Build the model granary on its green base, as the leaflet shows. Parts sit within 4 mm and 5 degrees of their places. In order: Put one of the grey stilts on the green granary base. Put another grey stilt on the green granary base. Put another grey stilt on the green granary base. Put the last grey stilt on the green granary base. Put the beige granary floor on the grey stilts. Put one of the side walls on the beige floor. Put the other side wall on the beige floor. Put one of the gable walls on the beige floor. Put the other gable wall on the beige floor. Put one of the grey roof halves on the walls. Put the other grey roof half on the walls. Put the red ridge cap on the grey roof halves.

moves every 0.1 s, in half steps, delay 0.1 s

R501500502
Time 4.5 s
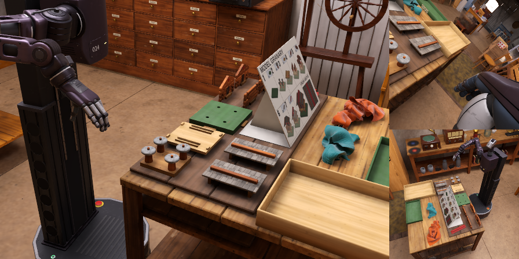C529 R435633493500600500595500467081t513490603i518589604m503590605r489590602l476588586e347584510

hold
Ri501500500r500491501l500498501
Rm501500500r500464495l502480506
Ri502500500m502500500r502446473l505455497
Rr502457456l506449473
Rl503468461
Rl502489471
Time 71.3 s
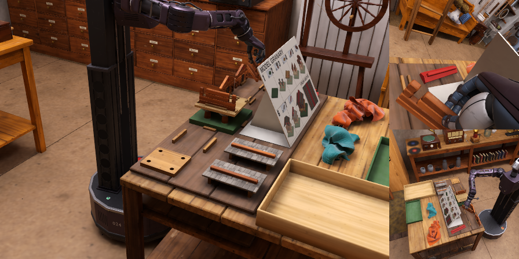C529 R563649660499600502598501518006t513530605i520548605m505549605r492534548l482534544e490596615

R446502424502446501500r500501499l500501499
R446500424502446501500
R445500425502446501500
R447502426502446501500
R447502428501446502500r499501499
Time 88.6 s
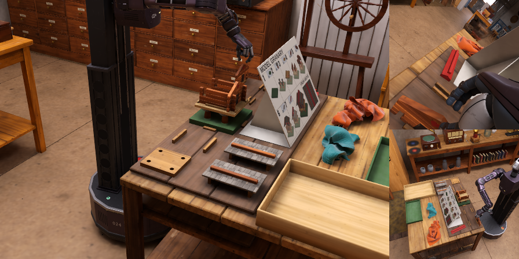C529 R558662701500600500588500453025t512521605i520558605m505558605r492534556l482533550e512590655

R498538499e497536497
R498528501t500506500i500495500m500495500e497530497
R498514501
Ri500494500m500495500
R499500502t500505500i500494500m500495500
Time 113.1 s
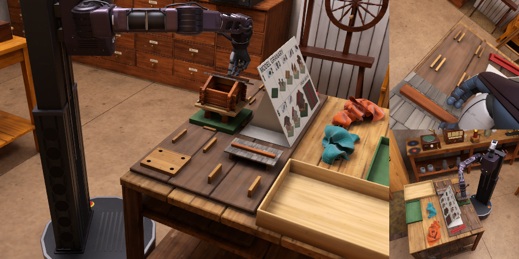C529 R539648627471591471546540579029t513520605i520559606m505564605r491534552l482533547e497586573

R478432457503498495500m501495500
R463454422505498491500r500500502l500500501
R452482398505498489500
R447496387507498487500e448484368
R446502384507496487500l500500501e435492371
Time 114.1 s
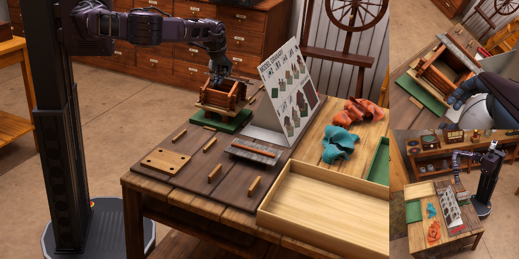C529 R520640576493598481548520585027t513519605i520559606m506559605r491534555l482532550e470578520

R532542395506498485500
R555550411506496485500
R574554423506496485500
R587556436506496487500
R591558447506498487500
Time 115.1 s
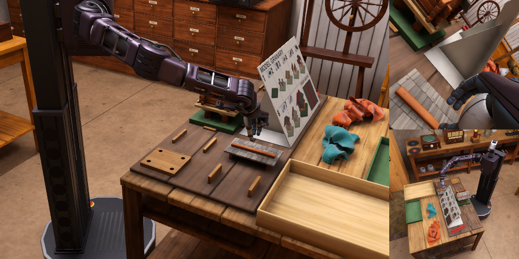C529 R552667540515599492546500589027t513519605i520559606m506559605r491534555l482532550e474601523

hold
hold
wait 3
R499496504
hold
R497498503
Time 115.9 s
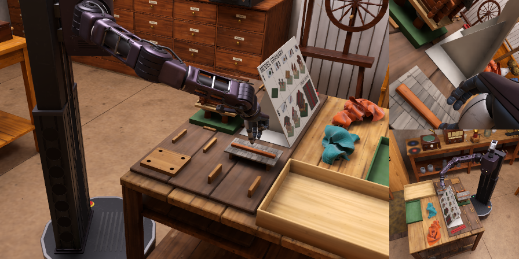C529 R552669540515599492546500589027t513519605i520559606m506559605r491534555l482532550e475603524

hold
hold
R498512501
R498524501501502498500
R498534501e506516510
R498536499
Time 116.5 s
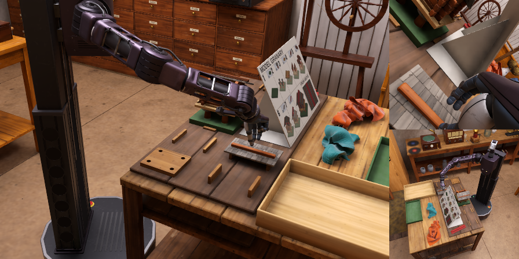C529 R552671540515598492547500588027t513519605i520559606m506559605r491534555l482532550e475605525

R498532501
R497524503t500505500i500494500m500495500
R497512503
Rt500505500i500494500m500495500
Rt500505500i500493500m500494500
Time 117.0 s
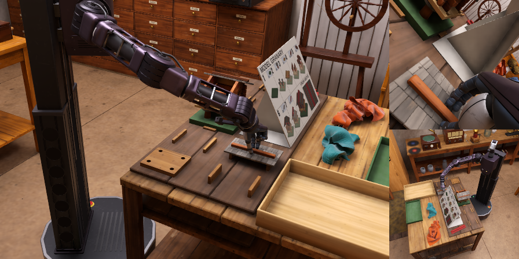C529 R552679540516598492547499588021t513523605i520556606m506556605r491534555l482532550e476609528

R498502499t500505500i500493500m500495500
Rt500505500i500492499m500494500
Rt500499500i500492499m500494500
Rt500501499m500499499
Rt500508498i499496499m499498498
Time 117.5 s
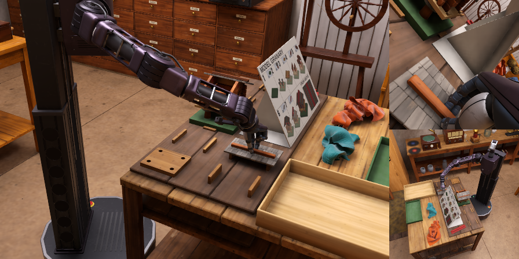C529 R552679540516598492547499588010t513526605i520549606m506549606r491534555l482532550e476609528

Rt501514496i499497498m499497498r500500498l501501498
R496500499t501517495i499495498m500496498
R498484499t501515495i499494497r500500498
R495464503m500495498r500500498l501500498
R478444513502500499500t501513496i498492497m499494497r500500498
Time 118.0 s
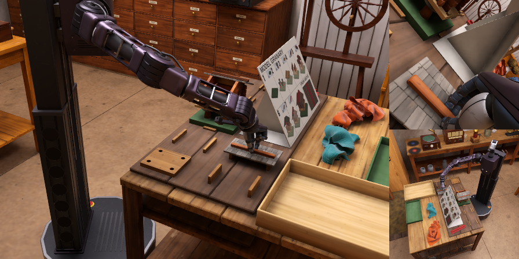C529 R552678540516598492547500588009t513528604i521548606m506549605r491534553l482533548e476608527

R453434521505500495500r500500498l500500498
R426434530508500492500
R404440541510500492500r500500498l500500498e411454431
R396442547513498491500e410458441
R397442553515498491500
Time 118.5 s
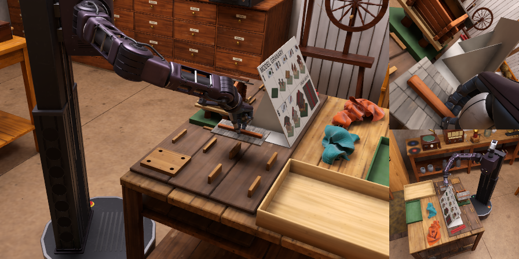C529 R538662546521598497547493588008t513528604i520548606m505549605r492534551l482533546e460597512

R408442565515500490500t502513496r500501498l500501498
R422442576516500488500
R445446591518500488500
R472452604518500488500
R501460614518498486500r500501499l500501499
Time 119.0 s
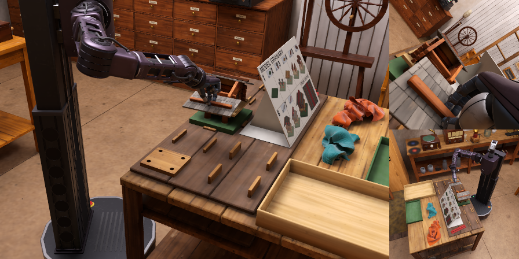C529 R516647565531594510545475586008t513528604i520548606m505549605r492535548l482534543e442592503

R521468615518498488500
R530482603513500491500
R533496587510500494500
R527504563
R518508540
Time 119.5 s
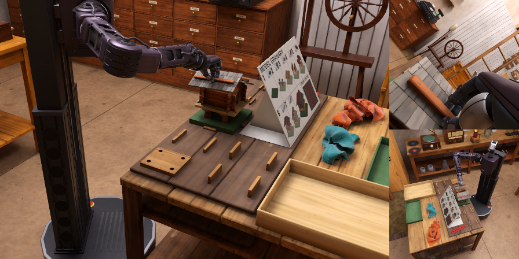C529 R521640593540589523541460582008t513528604i520548606m505549605r492536547l482535542e458595510

R509504521501502498500
hold
R498500501501500498500
hold
hold
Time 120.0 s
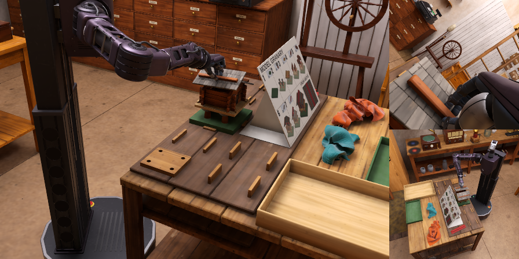C529 R523641599541588523541459581008t513528604i520548606m505549605r492536547l482535542e463598513

hold
hold
R498500499
hold
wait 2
R497508503505504497500
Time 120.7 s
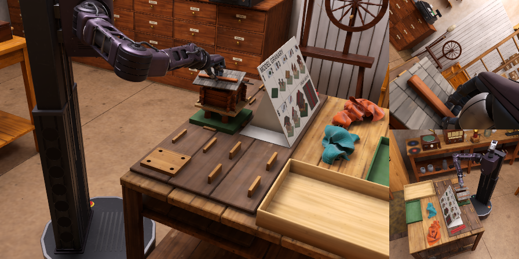C529 R523641598541588524541459581008t513528604i520548606m505549605r492536547l482535542e462598513

R498514501507508496500
R496516501
R498516501502502499500
R497512505
R495506505
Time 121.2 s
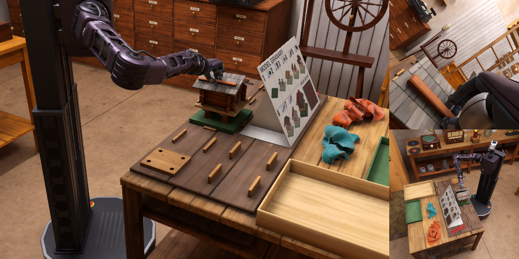C529 R523645598544586525543455578008t513528604i520548606m505549605r492536547l482535542e461604513

R493502504
R493502504
R497506503
R499510502499498502500
R504514501503496505500
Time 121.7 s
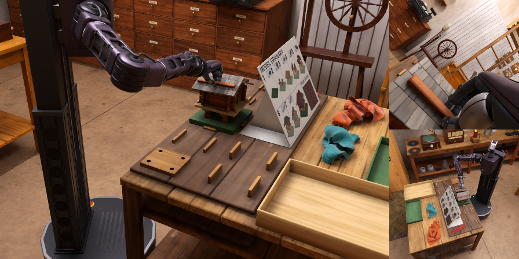C529 R522646599544586525543455578008t513528604i520548606m505549605r492536547l482535542e460606513

R506514500506496508500
R506512500504496507500
R504510501502496507500
hold
R499500502
